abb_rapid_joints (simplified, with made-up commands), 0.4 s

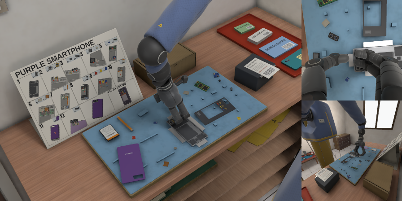R joints 104 8 -125 105 -72 5 18, 678 -29 40, 3 -28 -96, -96 25 -10, 15, tips 0 -19 159, 15 17 160, -15 20 163. Torso joints 702. Camera -46 645 1034, 58 -45 -68, -67 -74 -8
MoveAbsJ [104.3,7.7,-124.8,104.8,-71.7,5.1,18.5], v10, fine, tool0;
g_MoveTo 14.7;
Set_thumb [0.0,-18.6,158.8];
Set_index [15.2,17.2,159.7];
Set_middle [-15.2,20.0,163.3];
Set_torso [701.7];

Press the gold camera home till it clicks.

MoveAbsJ [104.6,7.6,-124.6,105.0,-72.2,5.4,18.8], v20, fine, tool0;
g_MoveTo 13.8;
Set_thumb [0.0,-17.7,158.2];
Set_index [15.2,17.3,159.7];
Set_middle [-15.2,17.8,160.8];
